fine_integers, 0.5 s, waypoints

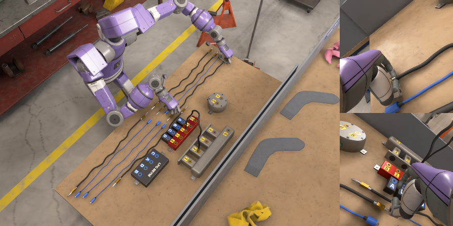R 465 -5 85, 0 1 -100, 100 -2 0, 13, tips 17 27 106, 17 67 108, 6 43 74, -10 40 66. L 456 548 -4, -1 -1 -100, -100 1 1, 0, tips 18 -37 105, 19 -55 107, 7 -43 67, -10 -41 59. Base. Camera 1137 -784 1639, -36 41 -84, 77 63 -3
46492,-479,8544,-22423,-21977,-87,1342,1715,2675,10627,1719,6710,10790,608,4324,7426,-1014,3979,6632,45561,54835,-418,22064,-22251,-13,0,1809,-3714,10483,1884,-5540,10679,658,-4342,6655,-1006,-4125,5858,0,0,0

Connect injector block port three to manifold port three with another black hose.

46490,-477,8537,-22421,-21975,-84,1364,1718,2668,10628,1708,6697,10789,653,4332,7492,-1013,3979,6642,45560,54822,10,22063,-22252,-11,0,2215,-6313,8667,2487,-2985,8718,658,-4393,6390,-1005,-4200,5660,2,1,0
